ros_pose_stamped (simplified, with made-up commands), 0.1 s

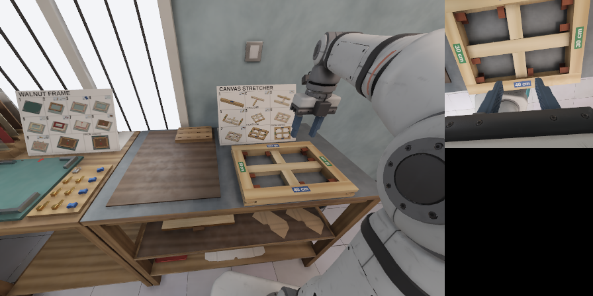R 463 -17 213, -1 0 -100, 24 -97 0, 52. Base. Camera 9 166 461, 79 15 -60, 18 -98 0
pose: {position: {x: 0.4633, y: -0.0167, z: 0.2133}, orientation: {x: -0.993, y: -0.120, z: 0.007, w: 0.001}}
gripper: {position: 0.0515}
base: {forward: 0.0000, left: 0.0000, turn_left: 0.000}

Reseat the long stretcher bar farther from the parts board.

pose: {position: {x: 0.4652, y: -0.0163, z: 0.2170}, orientation: {x: -0.990, y: -0.141, z: 0.007, w: 0.001}}
base: {forward: 0.0001, left: 0.0000, turn_left: 0.000}
